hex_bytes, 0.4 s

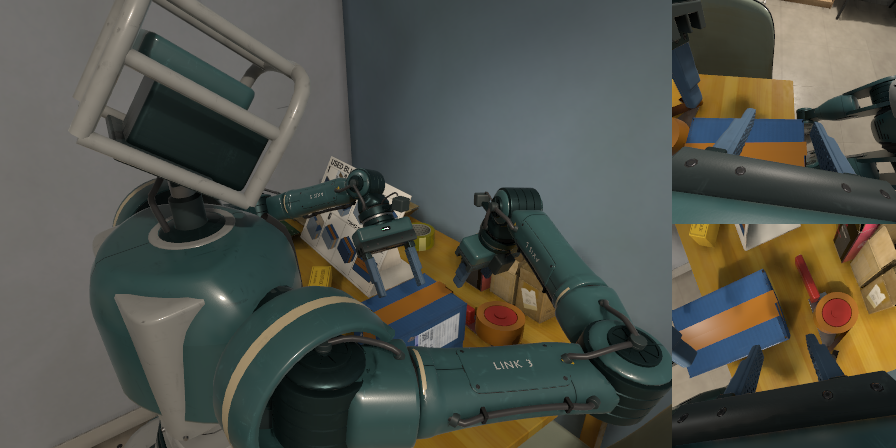R 231 514 722, -16 90 40, 93 -1 37, 55. L 85 499 686, 25 73 -63, -93 0 -36, 70. Base. Camera 756, -3 46 88, 100 7 0

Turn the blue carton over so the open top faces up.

8008008008008008008048008008008008008005C47D38057BC
